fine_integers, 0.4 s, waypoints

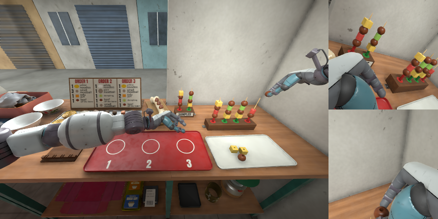R 858 -449 259, 25 44 -86, 87 -49 1, 8, tips 22 38 153, 24 78 154, 9 55 78. L 680 -5 106, -7 -89 -44, -100 6 3, 16, tips 21 -32 153, 23 -83 155, 8 -54 92. Base. Head 10 34. Camera 241 15 505, 82 14 -56, 17 -98 0
85760,-44864,25865,-24214,-14193,-6565,812,2162,3836,15278,2353,7832,15448,851,5546,7839,68048,-494,10634,14888,-15604,8963,1585,2120,-3239,15336,2263,-8331,15530,810,-5396,9221,0,0,0,1736,5924

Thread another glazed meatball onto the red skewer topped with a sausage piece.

86898,-42801,25126,-24216,-14199,-6568,0,2264,4646,15071,2447,7037,15237,852,5548,7830,68048,-492,10642,14887,-15604,8965,1602,2135,-3255,15338,2292,-8246,15525,848,-5413,9188,-19,7,-1,1734,5923
